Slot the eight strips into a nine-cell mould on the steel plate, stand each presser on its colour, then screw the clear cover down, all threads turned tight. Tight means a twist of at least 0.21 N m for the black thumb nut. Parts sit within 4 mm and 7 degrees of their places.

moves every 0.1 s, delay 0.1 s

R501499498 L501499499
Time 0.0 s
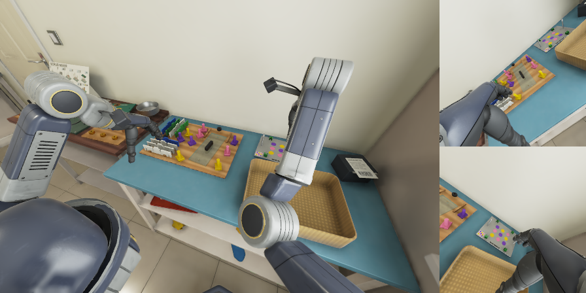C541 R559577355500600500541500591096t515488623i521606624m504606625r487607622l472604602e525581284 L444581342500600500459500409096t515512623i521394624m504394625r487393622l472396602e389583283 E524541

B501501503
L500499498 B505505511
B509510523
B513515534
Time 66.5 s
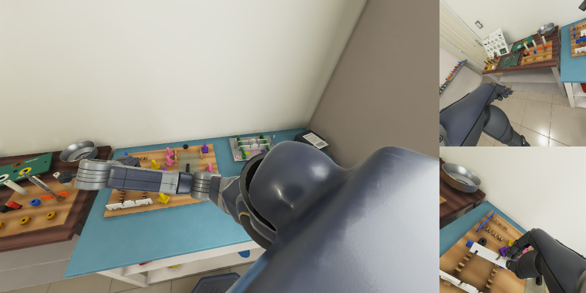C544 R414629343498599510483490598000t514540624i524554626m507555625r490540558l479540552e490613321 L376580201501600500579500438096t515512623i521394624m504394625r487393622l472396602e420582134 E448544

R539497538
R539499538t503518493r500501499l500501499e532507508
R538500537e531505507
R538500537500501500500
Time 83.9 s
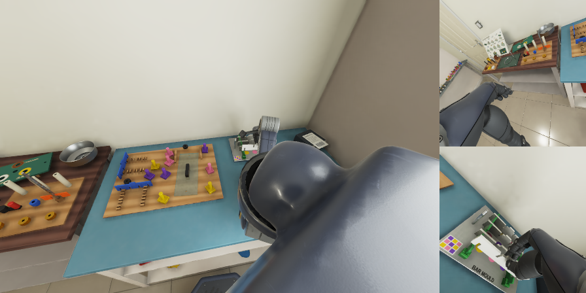C544 R551641402522597505488497599000t515540624i524555625m506555626r490543556l478542551e533629309 L376580201500600500579500438096t515512623i521394624m504394625r487393622l472396602e419582134 E448544

hold
R500500498502500500500
hold
hold
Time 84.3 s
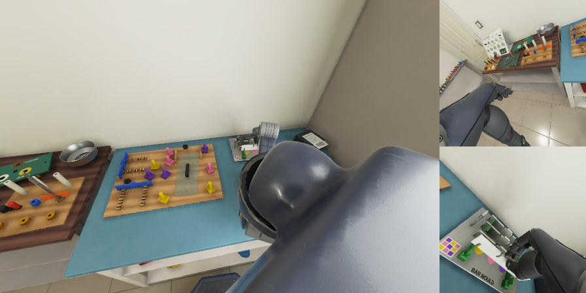C544 R551641402522597513489489599000t515540624i524555625m506555626r490543556l478542551e532631304 L376580201500600500579500438096t515512623i521394624m504394625r487393622l472396602e419582134 E448544

R501499500
hold
R501500499500499500500
R501501499
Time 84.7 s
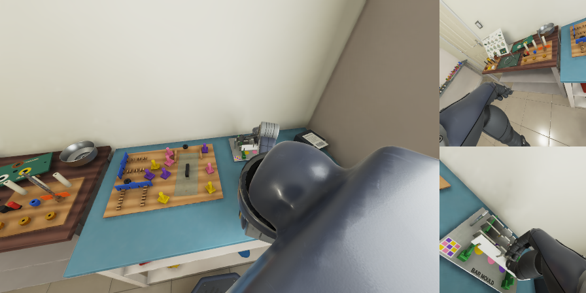C544 R551641401522597513489489599000t515540624i524555625m506555626r490543556l478542551e532631304 L376580201500600500579500438096t515512623i521394624m504394625r487393622l472396602e419582134 E448544

R501503499500499500500
R501505499
R501507500
R501508500
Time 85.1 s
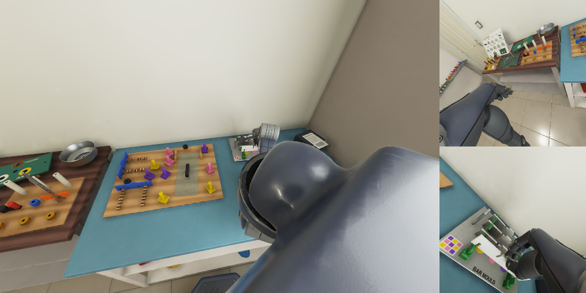C544 R551643401522597513488490599000t515540624i524555625m506555626r490543556l478542551e532631303 L376580201500600500579500438096t515512623i521394624m504394625r487393622l472396602e419582134 E448544

R500508499
R500508499
R501508500
R501507500
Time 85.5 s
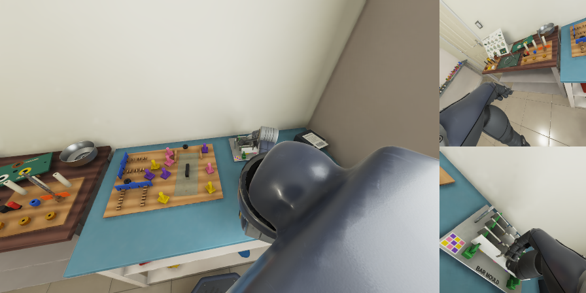C544 R551647401522597513488489599000t515540624i524555625m506555626r490543556l478542551e531632301 L376580201500600500579500438096t515512623i521394624m504394625r487393622l472396602e419582134 E448544

hold
hold
hold
R501500499
hold
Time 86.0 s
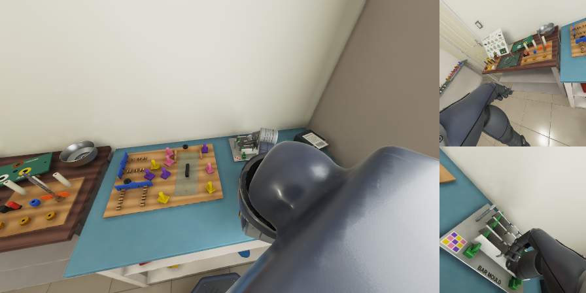C544 R551649401522597513488490599000t515540624i524555625m506555626r490543556l478542551e531632301 L376580201500600500579500438096t515512623i521394624m504394625r487393622l472396602e419582134 E448544

R501503500
R500506500t502513495i498493497m499493496
R500507499t501506498i499497499m500497498
R501506499t500499500i500501500m500501500
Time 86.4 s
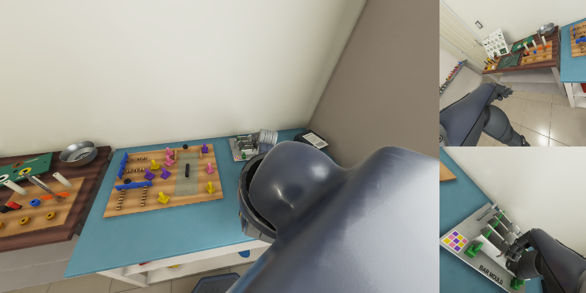C544 R551650401522597513488490599000t515540624i524555625m506555626r490543556l478542551e531632300 L376580201500600500579500438096t515512623i521394624m504394625r487393622l472396602e419582134 E448544

R501504499t500498500i500502500m500502500
Rt500497500i500503500m500503500
Rt500497500i500504500m500504500
Rt500497500i500504500m500504500r500500501l500500501
